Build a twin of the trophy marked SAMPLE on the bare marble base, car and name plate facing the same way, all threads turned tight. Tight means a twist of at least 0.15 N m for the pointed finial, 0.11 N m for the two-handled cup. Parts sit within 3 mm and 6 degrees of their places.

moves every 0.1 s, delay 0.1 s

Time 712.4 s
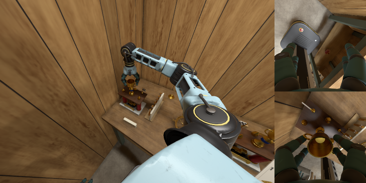C545 R488607375500600500600500507061t518461631i519538631m481540631r481462631e553567338 L436670235521592533504466594112t519566631i519434631m481434631r481566631e468612154 E458545

Rt501501500
Rm500497500
R500499499500502500500
R500499499500505500500
hold
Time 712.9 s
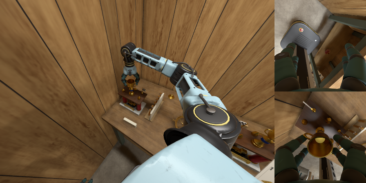C545 R488607375500600500600500508060t519461631i519538631m481539631r481462631e553567338 L436670235521592533504466594112t519566631i519434631m481434631r481566631e468612154 E458545

Rm500496500
Rt500502500
hold
Rt501503500
Rm500495500
Rt501499501i500504500m500499501r500496500
Rt501498501
Rm500500501
Rt501498500
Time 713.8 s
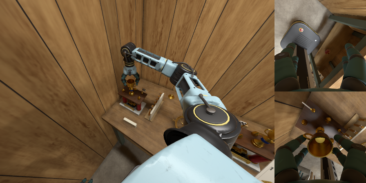C545 R488607375500600500600500506064t519460632i519540631m481540631r481459631e553567338 L436670235521592533504466594112t519566631i519434631m481434631r481566631e468612154 E458545

R500500499
R500500499500498500500
R501498499500494500500m500500499
R501491499500490500500t500500499
R501482499501489500500m500501499
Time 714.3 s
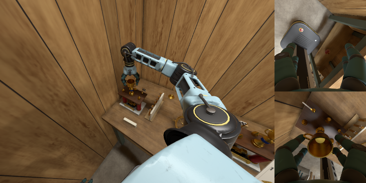C545 R488607375500600500600500508068t519458632i519542631m481540632r481458631e553567338 L436670235521592533504466594112t519566631i519434631m481434631r481566631e468612154 E458545

R500472498501492500500
R500467498t499500500
R499471498m500501500
R500479499
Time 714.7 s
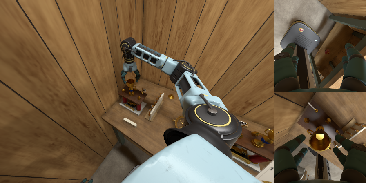C545 R488599375500600501598500518068t519458631i519542631m481541631r481458631e553565339 L436670235521592533504466594112t519566631i519434631m481434631r481566631e468612154 E458545

R500489499e498493501
hold
hold
hold
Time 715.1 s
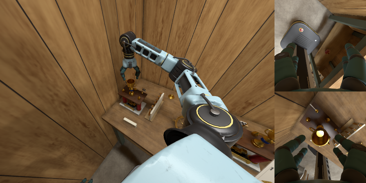C545 R488594375500600501598500518068t518458631i519542631m481542631r481458631e552562339 L436670235521592533504466594112t519566631i519434631m481434631r481566631e468612154 E458545

hold
B501500498
B506499487
B514497469
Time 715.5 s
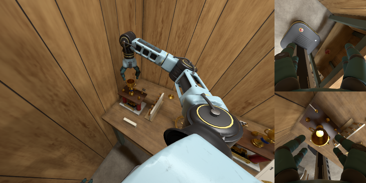C545 R488594375500600501598499518068t518458631i519542631m481542631r481458631e551562339 L436670235521592533504465594112t519566631i519434631m481434631r481566631e468612154 E458545

R500500500 B522494452
B527493442
B528492438
B526493442
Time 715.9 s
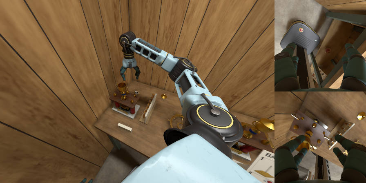C545 R488594375500600501598499518068t518458631i519542631m481542631r481458631e550562339 L436670235521592533504466594112t519566631i519434631m481434631r481566631e471612152 E458545

B521494453
B513497471
hold
hold
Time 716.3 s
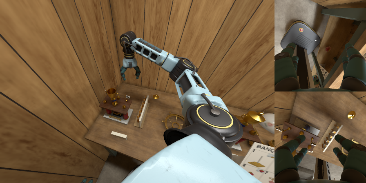C545 R489594374500600500598500518068t518458631i519542631m481542631r481458631e552562338 L437670234521592533504466594112t519566631i519434631m481434631r481566631e469612152 E458545

hold
hold
hold
hold
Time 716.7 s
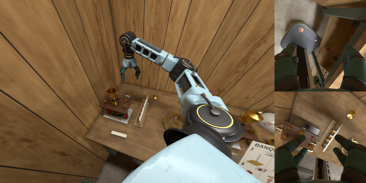C545 R488594375500600501598499518068t518458631i519542631m481542631r481458631e552562339 L436670235521592533504465594112t519566631i519434631m481434631r481566631e468612154 E458545

hold
hold
R505504500500502500500
R510511503500504500500
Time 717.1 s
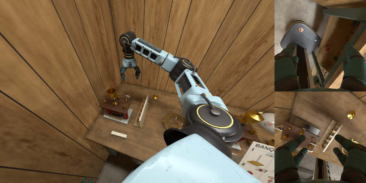C545 R488594375500600501598500518068t518458631i519542631m481542631r481458631e552562339 L436670235521592533504466594112t519566631i519434631m481434631r481566631e468612154 E458545

R520523507500508500500
R529533511500511500500
R538543514500515500500
R543548516500517500500
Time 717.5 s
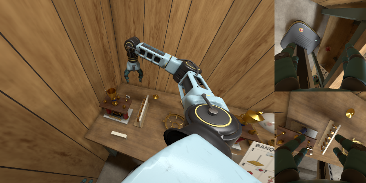C545 R495602378500600500600499508068t518458631i519542631m481542631r481458631e557564338 L436670235521592533504466594112t519566631i519434631m481434631r481566631e468612154 E458545

R545550517500518500500
R546551517501518500500
R545551517501518500500
R545551517501517500500
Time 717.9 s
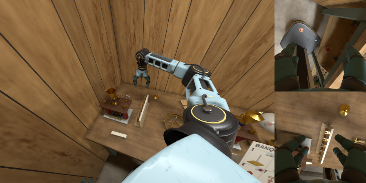C545 R510619384500600500599500488068t518458631i519542631m481542631r481458631e566567334 L436670235521592533504466594112t519566631i519434631m481434631r481566631e468612154 E458545

R545550517500517500500
R545550517500518500500
R545551517501518500500
R545551517501518500500
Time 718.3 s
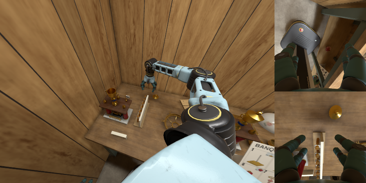C545 R525637390500600499595500468068t518458631i519542631m481542631r481458631e571569332 L436670235521592533504466594112t519566631i519434631m481434631r481566631e468612154 E458545

R543548516501517500500
R540544515501515500500
R531534511501512500500
R522524507501508499500
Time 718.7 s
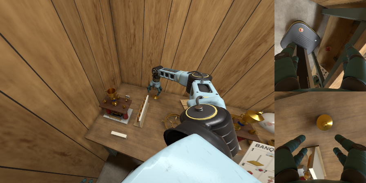C545 R539653396500600499587500450068t518458631i519542631m481542631r481458631e571573331 L436670235521592533504466594112t519566631i519434631m481434631r481566631e468612154 E458545

R511512503501505499500
hold
hold
hold
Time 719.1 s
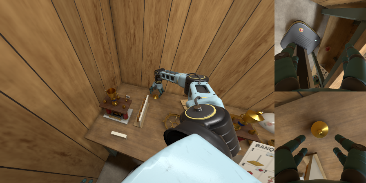C545 R543658398500600500584499445068t518458631i519542631m481542631r481458631e569576331 L436670235521592533504466594112t519566631i519434631m481434631r481566631e468612154 E458545

Rt500506500i500494500m500494500r500507500
Rt500512500i500488500m500488500r500513500
Rt500512500i500488500m500488500r500513500
Rt500512500i500488500m500488500r500512500
R500499499t500501500i500498500m500498500r500502500
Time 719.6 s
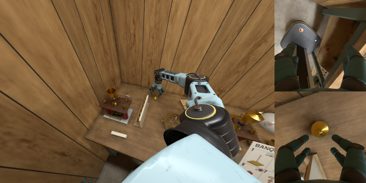C545 R543658398501600500584499445049t518468631i519533631m481533631r481468631e569576331 L436670235521592533504466594112t519566631i519434631m481434631r481566631e468612154 E458545

Rt500505499i500492499m500492499r500507499
Rt500505500i500495500m500495500r500505500
Rt500505500
Rt500502500i500496500m500496500r500503500
